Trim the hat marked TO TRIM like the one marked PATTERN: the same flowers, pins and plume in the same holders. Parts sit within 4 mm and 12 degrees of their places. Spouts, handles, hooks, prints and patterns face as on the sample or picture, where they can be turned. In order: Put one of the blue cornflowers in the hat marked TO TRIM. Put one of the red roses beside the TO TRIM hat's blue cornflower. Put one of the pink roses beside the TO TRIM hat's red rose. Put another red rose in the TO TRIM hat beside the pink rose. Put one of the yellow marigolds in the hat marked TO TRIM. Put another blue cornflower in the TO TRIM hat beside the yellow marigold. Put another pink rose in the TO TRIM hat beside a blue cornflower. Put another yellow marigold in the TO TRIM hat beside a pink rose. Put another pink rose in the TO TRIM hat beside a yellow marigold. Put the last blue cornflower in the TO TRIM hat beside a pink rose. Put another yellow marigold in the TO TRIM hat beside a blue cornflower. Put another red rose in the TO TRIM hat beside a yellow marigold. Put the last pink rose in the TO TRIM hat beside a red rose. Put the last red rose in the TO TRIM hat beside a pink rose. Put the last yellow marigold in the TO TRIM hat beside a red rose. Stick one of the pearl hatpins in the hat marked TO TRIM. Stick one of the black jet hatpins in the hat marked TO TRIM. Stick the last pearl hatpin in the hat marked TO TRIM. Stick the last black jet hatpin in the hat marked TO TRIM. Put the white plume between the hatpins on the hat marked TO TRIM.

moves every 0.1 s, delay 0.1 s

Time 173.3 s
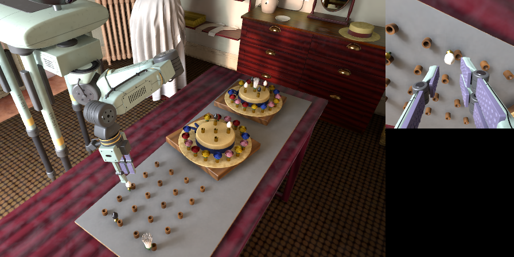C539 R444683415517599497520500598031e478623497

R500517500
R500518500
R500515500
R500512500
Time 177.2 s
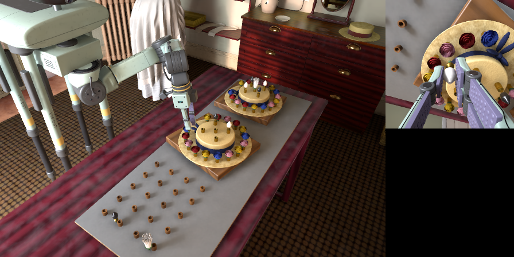C539 R498664464516599496520500598017e469629551

R525496522e494500510
R516501513e497503506
R509503507
R503502503
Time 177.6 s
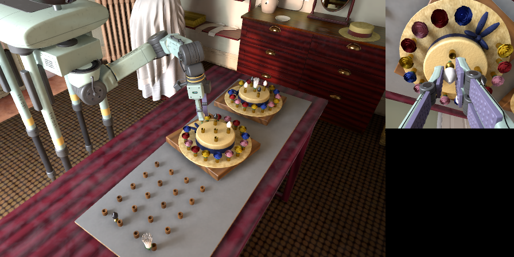C539 R510662474517599496520500598017e465628556

R501501501
hold
hold
R500506499
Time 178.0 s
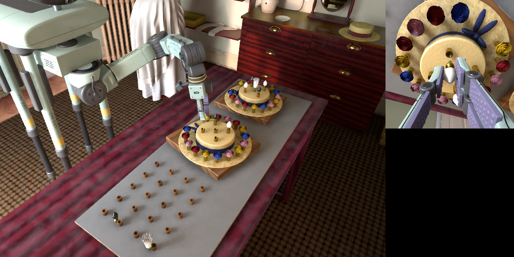C539 R510663475517599497520500598017e465628556

R500513499
R500515499
R499513500
R499511501
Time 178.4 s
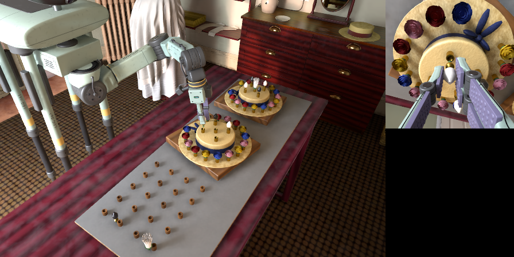C539 R510668474517599497520500598017e465630557

R500509500
R500507500
R500506500
R500506500
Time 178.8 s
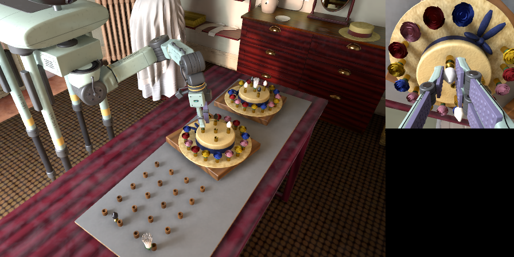C539 R510672475517599497520500598017e466633557

R500505500
R500503500
R500502500
hold
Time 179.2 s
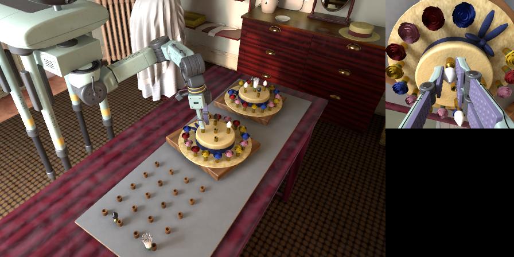C539 R510673475517598497520500598017e466634558

R500501500
hold
hold
R500501500500500500514
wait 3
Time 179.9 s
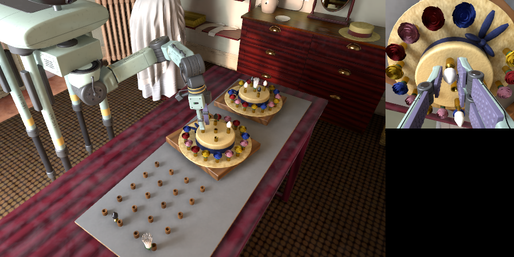C539 R510674474517599497520500598025e466634558

hold
hold
R500497500e499495500
R500491500e499492498
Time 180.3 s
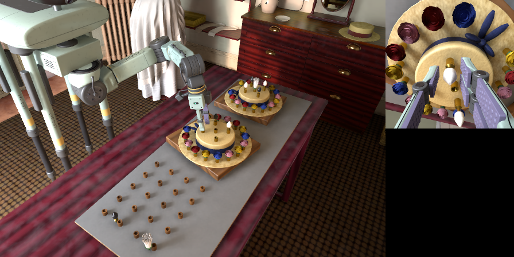C539 R510674474517599497520500598031e466634558

R499482499e499489496
R497472496e500486493
R489472486e502483487
R476484471e507485479
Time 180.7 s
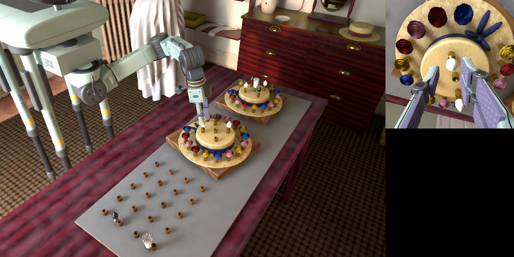C539 R509664473517598497520500598031e465629556

R469496461e510489475
R467504458e511490473
R466508457e512493470
R466509458e511493468
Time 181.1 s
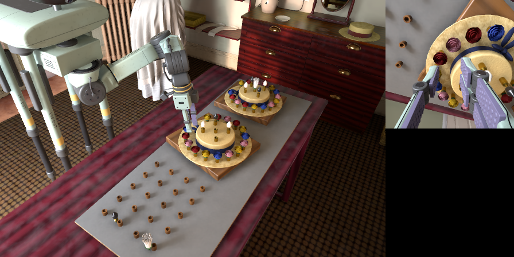C539 R494664454517598497520500598031e470623543

R465509458e510493465
R466508459e509493464
R466509458e508493460
R466509457e507494458
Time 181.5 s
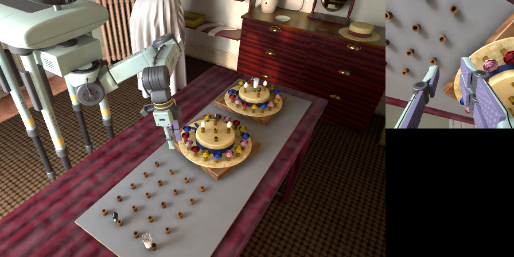C539 R481667438517598497520499598031e474620531

R467509459e509505455
R467509459e509512452
R467509458
R466509457
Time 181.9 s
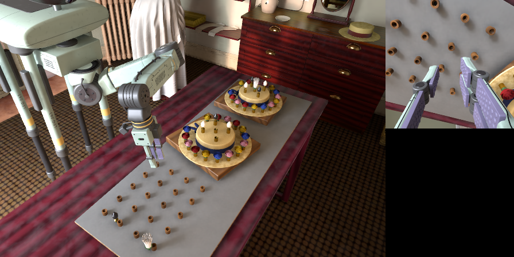C539 R467671419517599497520499598031e477621511

R466508459
R466509459e492500453
R466509458e488499453
R468510460e486501455
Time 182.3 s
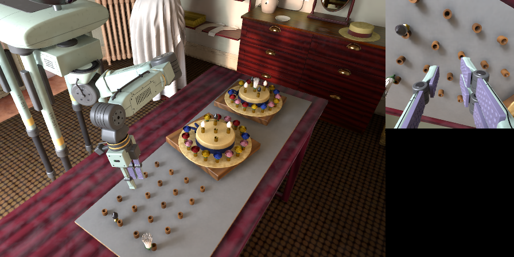C539 R451675399517599497520499598031e474622484

R471510465e487504461
R476510470e488505468
R484510479e491504477
R491509488
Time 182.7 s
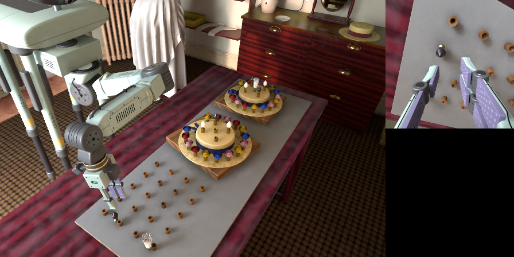C539 R441679386517598497520499598031e470623471

R496506495
R498503498
hold
hold
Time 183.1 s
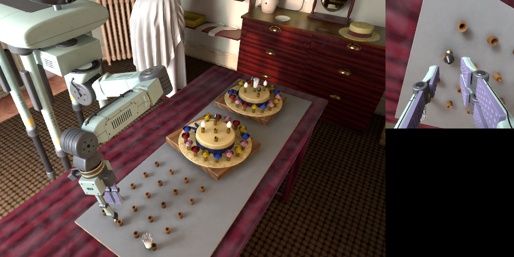C539 R439681384517598497520500598031e469624467

hold
R501503500
R500507500
R500512500
R500516500
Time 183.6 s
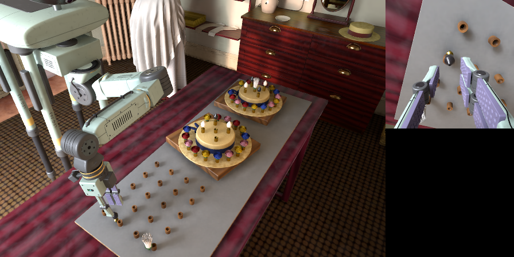C539 R439684384517598497520500598031e469626467

R500517500
R500516500
R500514500e501505499
R500510500e501502501
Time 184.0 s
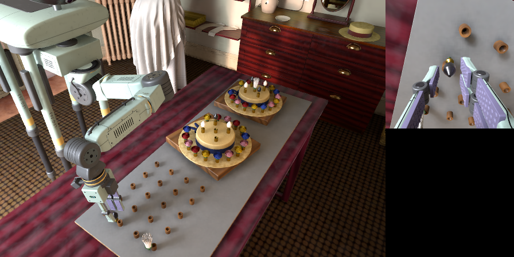C539 R439691384517599497520500598031e470628467

R500506500e500502499
R500504500e501502500
Re500500500
hold
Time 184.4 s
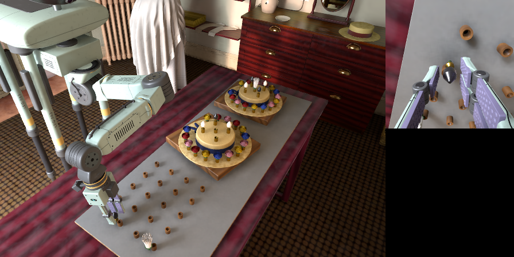C539 R439693384517598497520500598031e470629466

R500500500
R500500500500500501483
hold
R500500500500500500500
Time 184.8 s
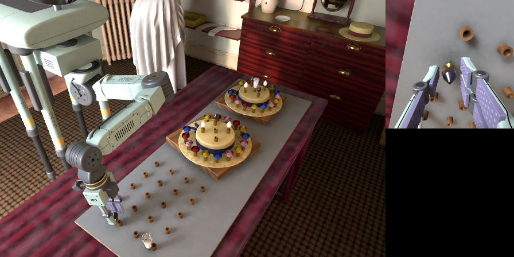C539 R439693384516599497520500598026e470630467

hold
hold
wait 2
R500500500500500500495
hold
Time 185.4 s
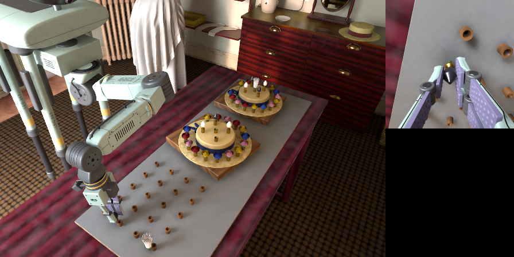C539 R439693384516599497520500598017e470629466

hold
hold
hold
R500495500
R501488501
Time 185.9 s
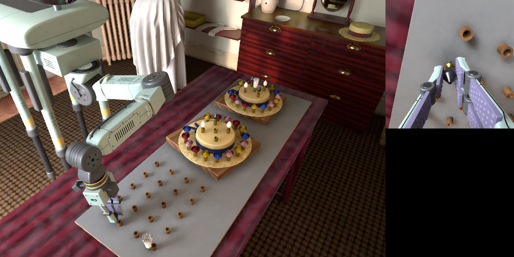C539 R439693384516599497520500598017e470629466

R506478505
R513472511
R523474521e508486528
R532480529e512489537
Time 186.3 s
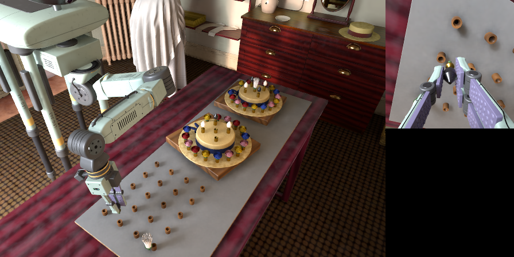C539 R445682389516599496520500598017e472625474

R537484533e513494542
R539488535e512497544
R538490535e510499542
R538490534e508499542
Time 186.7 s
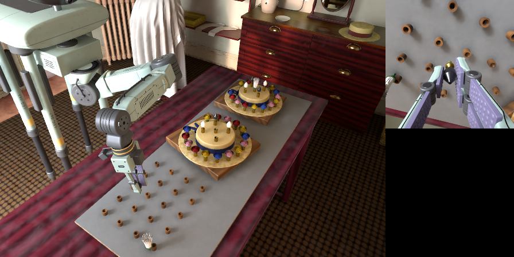C539 R459677402516599496520501598017e476623488

R538490534e505500541
R538490534e503501539
R539490535e501501539
R539490535e500503537
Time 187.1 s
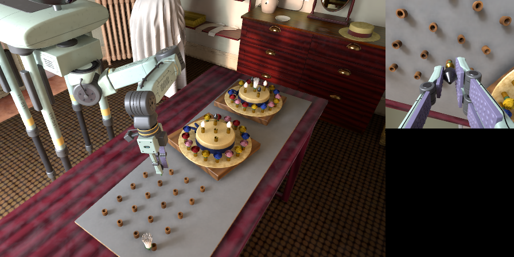C539 R477672420516599496520500598017e478623511

R539490535e498503535
R538490534e497502532
R538490535e496502530
R539490535e495503529
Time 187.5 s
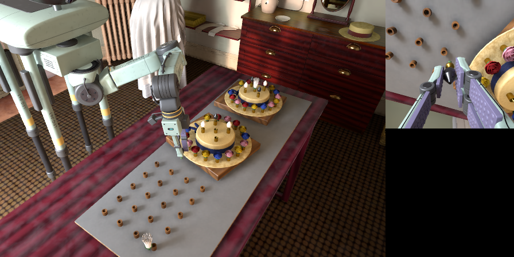C539 R494667435516599496520500598017e477625526

R538491534e495504525
R539490535e494502523
R537491534e494501520
R536492533e495502517
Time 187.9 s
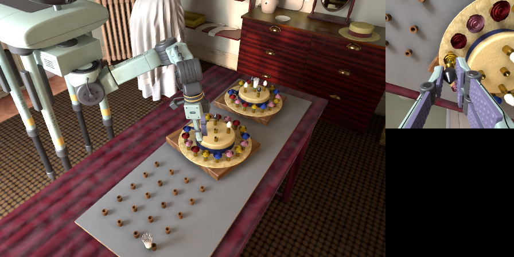C539 R511663451516599496520500598017e474626536

R531495527e496503513
R525498522e497501509
R516502515e498502507
R509504508
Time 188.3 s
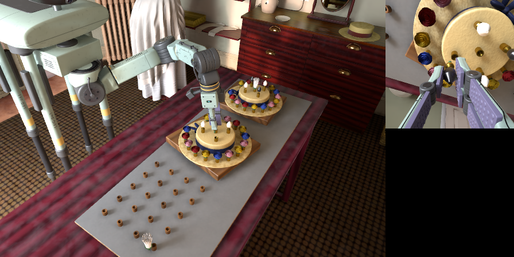C539 R521662461516599496520500598017e473627541

R504503503
hold
hold
R500506499
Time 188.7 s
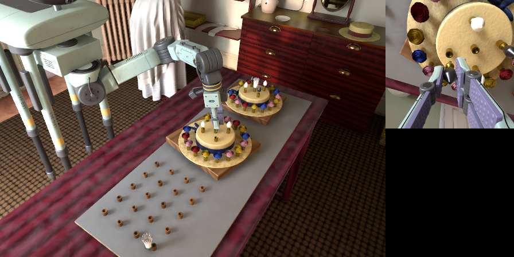C539 R522663462516599497520500598017e473628541

R500513499
R500515500
R499514500
R499511500
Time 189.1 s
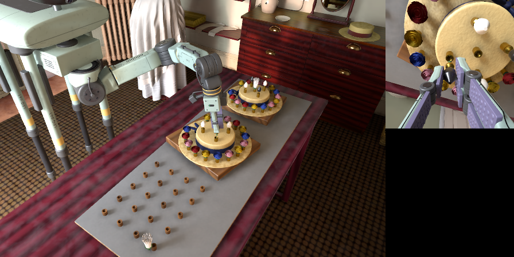C539 R522669462516599497520500598017e474631542

R500508500
R501506500
R500506500
R500506500
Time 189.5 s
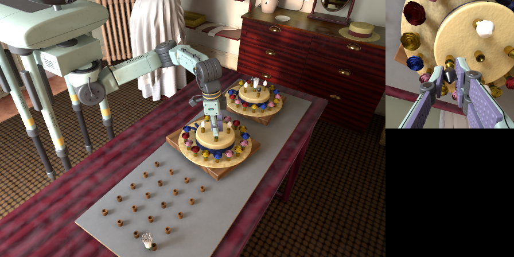C539 R523671462516599497520500598017e474632542

R500505500
R500504500
R500503500
hold
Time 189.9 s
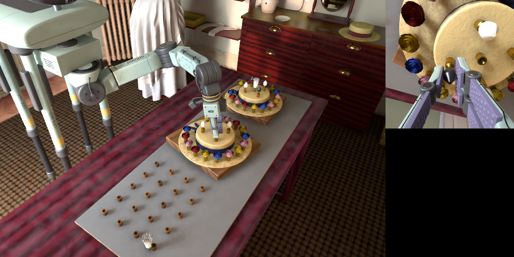C539 R522673462516599497520500598017e474634543

hold
R500501500500500500514
hold
hold
hold
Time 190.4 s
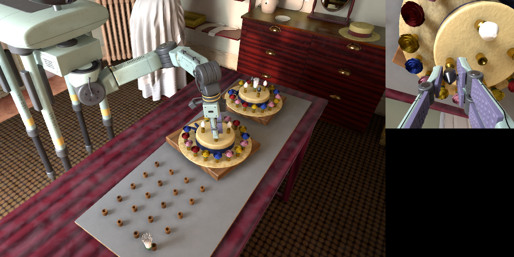C539 R522674462517599497520500598027e474634543

hold
hold
R500497500
R500492500
R499482498e498487496
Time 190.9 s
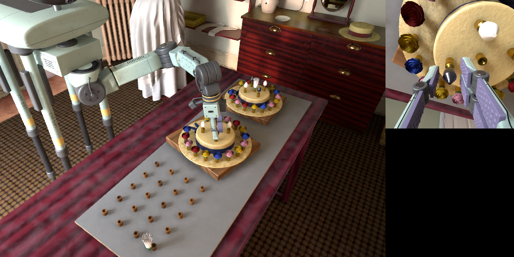C539 R522673462517599497520500598031e474634543

R497471495
R491471485
R482481468500499500500
R476494457500498500512e507490469
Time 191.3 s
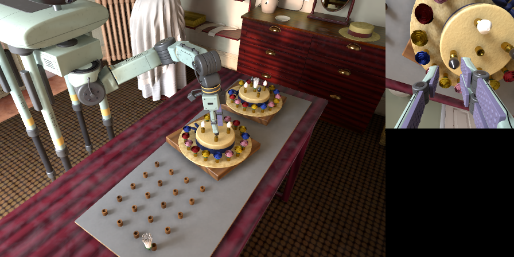C539 R520662457517599496520500598031e475627536

R474501454e506490467
R474504454500499500500
R474506454
R474507453500499500500e505499462
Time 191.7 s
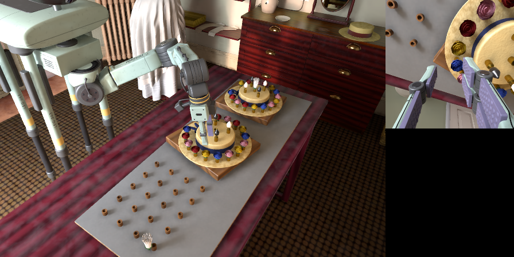C539 R510662439517599497518500598041e477624525

R474507453e502497461
R474506454499499500500e500497461
R473506454499499500500e499499459
R474506454e497500457
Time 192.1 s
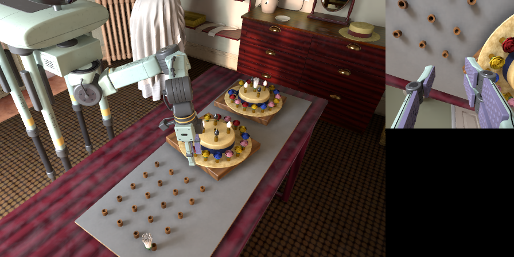C539 R497665416517599498516500599043e478623503

R474507454500499500500e494500456
R473507453
R474507453499499500500
R474507453499499500500
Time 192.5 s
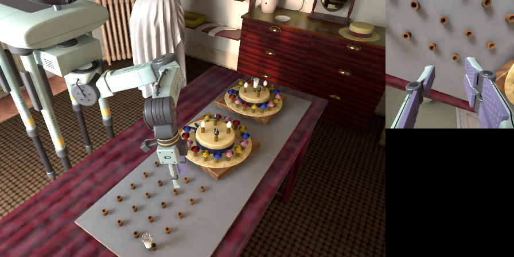C539 R486668395516599498515499599043e475624483

R474507454e483502455
R474506454499499500500e480501456
R474506455e478504456
R478508461500499499500
